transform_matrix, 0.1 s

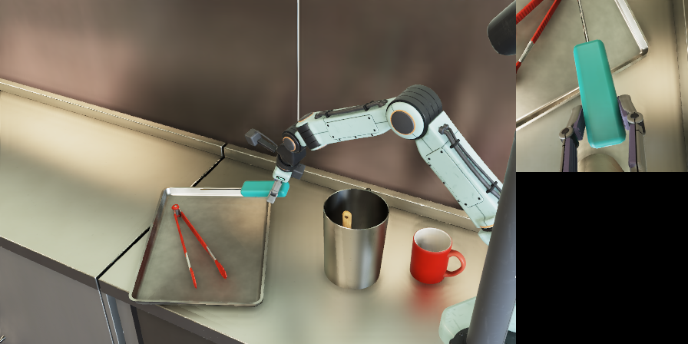R 491 203 170, 46 5 -89, 70 -64 33, 35. Camera -482 628 975, 75 -30 -58, -40 -92 -4
matrix: 0.552 0.696 0.460 0.491 0.767 -0.640 0.049 0.203 0.328 0.326 -0.887 0.170; gripper: 0.035

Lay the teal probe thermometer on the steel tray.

matrix: 0.633 0.594 0.497 0.511 0.630 -0.768 0.115 0.227 0.450 0.240 -0.860 0.135; gripper: 0.001
